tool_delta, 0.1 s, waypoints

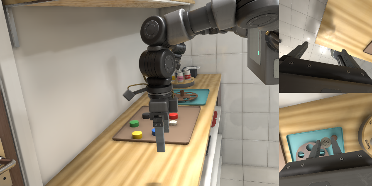R 157 395 1712, -33 94 9, 26 0 97, 34. L 35 323 686, 0 100 0, 19 0 98, 110. Base. Camera 504, -3 27 96, 100 10 0

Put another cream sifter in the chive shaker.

R497532489502500494466 L500500499500500500500 B500500499
